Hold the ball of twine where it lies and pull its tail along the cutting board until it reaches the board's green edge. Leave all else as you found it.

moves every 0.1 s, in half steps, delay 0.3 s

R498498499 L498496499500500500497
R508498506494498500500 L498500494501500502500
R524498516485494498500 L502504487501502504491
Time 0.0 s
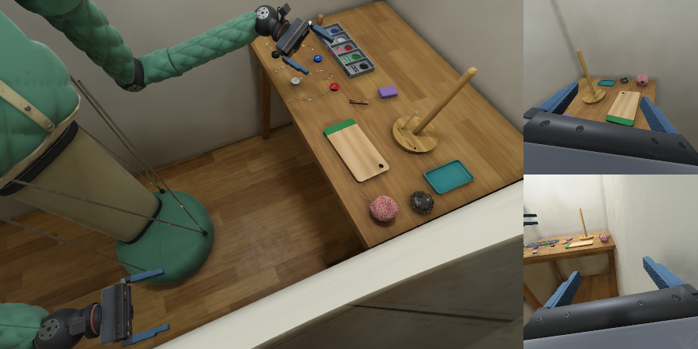C565 R441661249596508528529488405110e265644247 L544635413575510434437540434110e383660427

R545498531472490498500 L507512473504502507500
R567498543458486498500e571534464 L511518461505504509493
R579498548451482498500e587548491 L512522457505504511500
R582498551449480498500e596554513 L512524457504504513494
R582498553448482499500e600552520 L510524457506504513500
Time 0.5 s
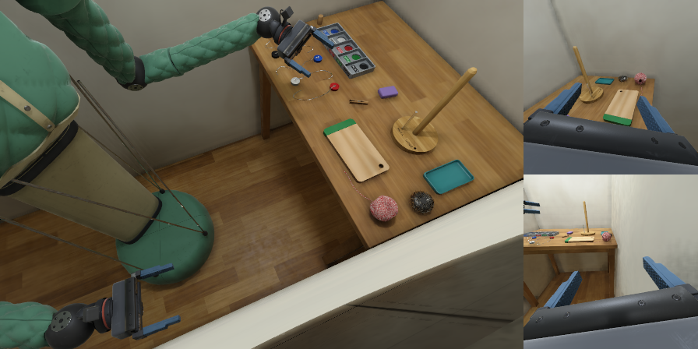C565 R448661254594512531533474409110e270647242 L545637409574514434434539435093e384660428

R580498551448482499500e602546520 L510524457506504513493
R581500549449482498500e606542514 L512524455506504513500
R581500547449482498500e609536507 L512522455506504513493
R581500547449482498500 L512522455506504513500
R578500546450482500500 L512522457504504513493
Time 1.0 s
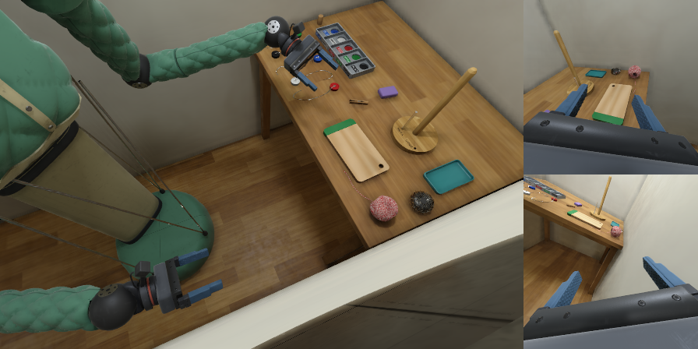C565 R470662267589526538545437437110e294659244 L549644398569525432428534439080e389659430

R580500545450482500500 L510524457504504513500
R581498547449482498500 L510524457506504513493
R580500545449482498500 L510524457506504513500
R580502543449482498500 L510522457506504513494
R581500543449480498500e621496485 L510524457506504513500
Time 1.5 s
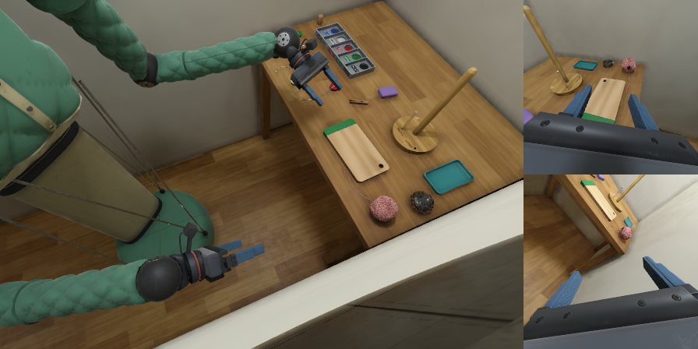C565 R493663279583542536551417479110e322666245 L553652386563536431422527443059e395659431

R583500542449480498500e623492485 L512524457506504513493
R583502540449482498500e622486489 L512524457506504513500
R583502542449482498500e622482495 L510524457506504513493
R582502538451482498500e620478496 L511524459506504513500
R583502540449482498500e621472500 L511526459506504513493
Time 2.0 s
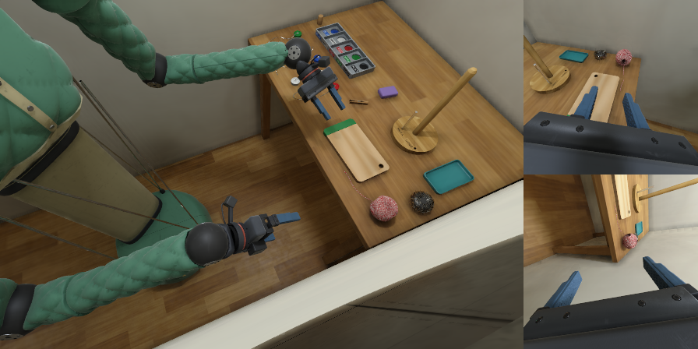C565 R515664291579555527549417527110e351667243 L557659375555547431417520447046e404659430

R582504536449482498500e617468501 L509526460506504513500
R586502537449482498500e621460506 L511524459504504513500
R586506535449482498500e617456507 L511526459506504513500
R583506534451482498500e614452512 L511526461506504513500
R584508531451482498500e611448515 L510528462506504513500
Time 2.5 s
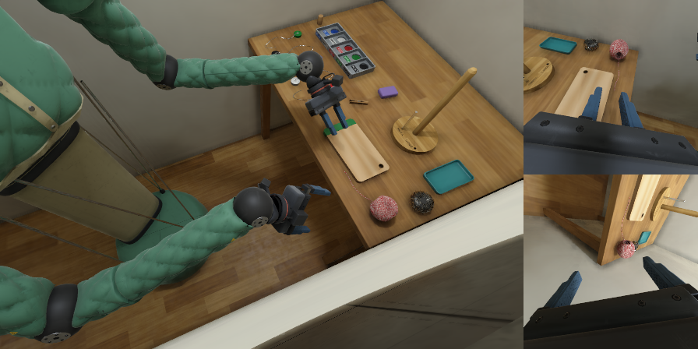C565 R538666301577563512539439569110e381661242 L561667364547556432414513451032e413660428

R586510529449482498500e611444521 L510528462504504513500
R582512524451482498500e603444524 L508526464505504511500
R576516517456484499500e591446527 L509526466505502511500
R563518508464486498500e574452526 L506522471505502509500
R544516501475490499500e552464522 L504514480502502508500
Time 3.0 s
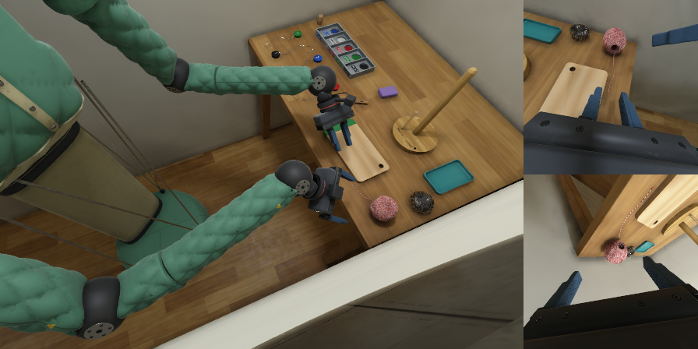C565 R561669310577563495525476594110e409649245 L565675354537564433411504455032e423660424

R520510498485494500500e531480514 L501506489
Re518488511
hold
hold
hold
